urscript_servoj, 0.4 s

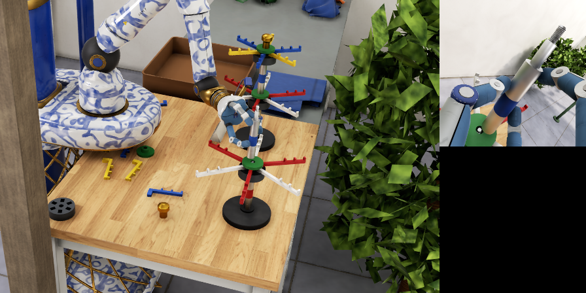R joints -14 34 -14 133 -132 74 -96, 569 -163 280, 73 -69 -2, -69 -73 2, 42, tips 0 -11 148, 31 21 146, -31 21 147. Torso joints 589. Base. Camera 794 -1543 1132, -19 82 -55, 96 27 7
servoj([-0.2526, 0.5935, -0.2482, 2.3253, -2.3106, 1.2899, -1.6671])
rq_move(180)
set_thumb([0.000, -0.011, 0.148])
set_index([0.031, 0.021, 0.146])
set_middle([-0.031, 0.021, 0.147])
set_torso([0.589])
set_base([0.000, 0.000, 0.0000])

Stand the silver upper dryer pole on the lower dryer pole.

servoj([-0.2526, 0.5984, -0.2468, 2.3154, -2.3056, 1.2871, -1.6728])
rq_move(207)
set_thumb([0.000, 0.005, 0.139])
set_index([0.029, 0.011, 0.145])
set_middle([-0.029, 0.010, 0.145])
